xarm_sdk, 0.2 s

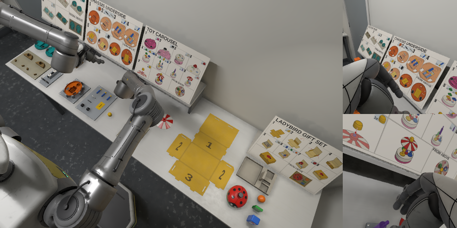R 687 32 939, 1 0 -100, 90 -43 1, 28, tips 15 28 134, 26 72 135, 7 72 135, -11 44 71. L 603 202 1262, 55 -27 -79, -44 -90 0, 15, tips 15 -29 134, 16 -73 135, 7 -47 80, -11 -43 71. Base. Camera 201 -449 2015, 41 24 -88, 57 -82 4
right.set_servo_cartesian([686.9, 32.4, 939.2, 179.6, -0.3, 64.5])
right.set_gripper_position(230)
right.move_thumb(14.8, 27.9, 134.3)
right.move_index(25.7, 71.8, 135.4)
right.move_middle(6.5, 72.4, 135.3)
right.move_ring(-10.5, 43.6, 70.9)
left.set_servo_cartesian([602.6, 202.0, 1262.2, -180.0, -37.9, -25.9])
left.set_gripper_position(122)
left.move_thumb(15.0, -28.8, 134.1)
left.move_index(16.1, -73.1, 135.4)
left.move_middle(6.7, -46.5, 79.5)
left.move_ring(-10.7, -43.2, 70.9)
base.move(0.0, 0.0, 0.0)

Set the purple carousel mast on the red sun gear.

right.set_servo_cartesian([689.8, 34.1, 921.2, 179.8, 0.1, 65.6])
right.set_gripper_position(190)
right.move_thumb(14.4, 30.3, 133.3)
right.move_index(25.7, 70.8, 134.9)
right.move_middle(6.5, 70.6, 134.7)
right.move_ring(-10.5, 43.6, 70.2)
left.set_servo_cartesian([602.4, 201.8, 1262.2, -180.0, -37.9, -25.9])
left.set_gripper_position(121)
left.move_thumb(15.3, -28.8, 134.1)
left.move_index(15.9, -72.6, 135.3)
left.move_middle(6.5, -46.8, 79.9)
left.move_ring(-10.7, -43.3, 70.6)
base.move(0.0, -0.1, 0.0)
